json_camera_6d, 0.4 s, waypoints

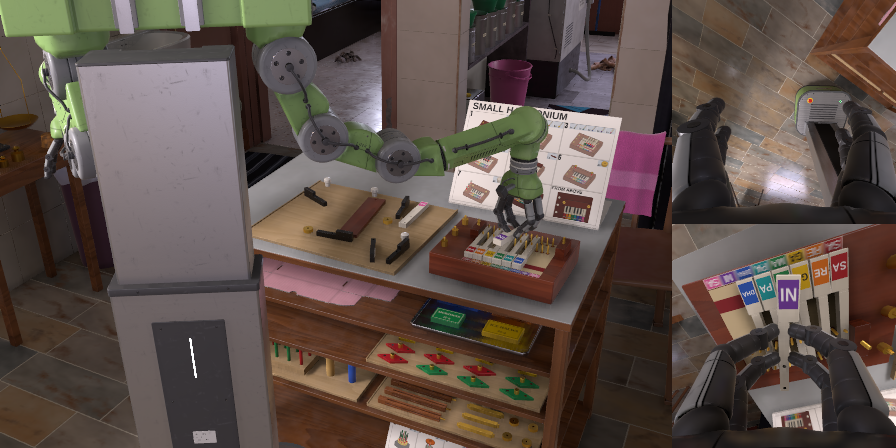R 422 11 1747, 2 89 45, -71 -31 63, 7, tips 19 -11 145, 18 12 145, -18 11 145, -18 -12 145. L -642 -135 1875, 3 89 45, 100 -4 0, 126, tips 18 74 147, 18 -74 147, -18 -74 147, -18 74 147. Base. Camera 1715, -4 -89 -45
{"right": {"position": [0.422, 0.011, 1.747], "rotation": [-0.700, 0.336, -0.630, -0.714, -0.306, 0.630], "gripper": 0.007, "thumb": [0.019, -0.011, 0.145], "index": [0.018, 0.012, 0.145], "middle": [-0.018, 0.011, 0.145], "ring": [-0.018, -0.012, 0.145]}, "left": {"position": [-0.642, -0.135, 1.875], "rotation": [-0.022, -0.450, 0.893, 0.999, -0.041, 0.004], "gripper": 0.126, "thumb": [0.018, 0.074, 0.147], "index": [0.018, -0.074, 0.147], "middle": [-0.018, -0.074, 0.147], "ring": [-0.018, 0.074, 0.147]}, "base": [0.000, 0.000, 0.000]}

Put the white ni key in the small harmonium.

{"right": {"position": [0.468, 0.039, 1.722], "rotation": [-0.517, 0.402, -0.756, -0.855, -0.209, 0.474], "gripper": 0.000, "thumb": [0.019, 0.000, 0.140], "index": [0.018, -0.004, 0.138], "middle": [-0.018, -0.005, 0.138], "ring": [-0.018, 0.004, 0.138]}, "left": {"position": [-0.642, -0.135, 1.875], "rotation": [-0.022, -0.451, 0.892, 0.999, -0.040, 0.004], "gripper": 0.126, "thumb": [0.018, 0.074, 0.147], "index": [0.018, -0.074, 0.147], "middle": [-0.018, -0.074, 0.147], "ring": [-0.018, 0.074, 0.147]}, "base": [0.000, 0.000, 0.000]}
